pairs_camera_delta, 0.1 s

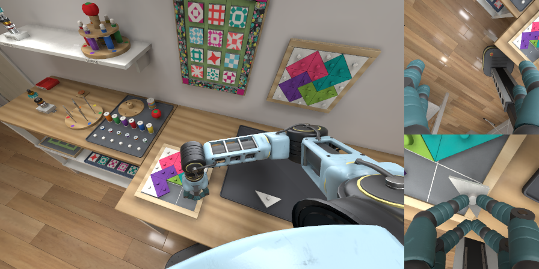R -22 215 600, 2 69 72, 99 -11 8, 7, tips 19 -10 131, 19 13 131, -19 6 130, -19 -6 130. L -515 -57 211, 0 62 79, 93 -28 22, 112, tips 19 66 131, 19 -66 131, -19 -66 131, -19 66 131. Base. Head -21 52. Camera 685, 0 -61 -79

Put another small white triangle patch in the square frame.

R: position x=-69 y=+8 z=-8 rotation rx=+0.5 ry=-12.9 rz=-16.0 grip=-7 thumb thumb_x=+0 thumb_y=+9 thumb_z=-4 index index_x=+0 index_y=-14 index_z=-6 middle middle_x=+0 middle_y=-10 middle_z=-5 ring ring_x=+0 ring_y=+10 ring_z=-5 | L: position x=+0 y=+0 z=+0 | base forward=+0 left=+0 turn_left=+0.0
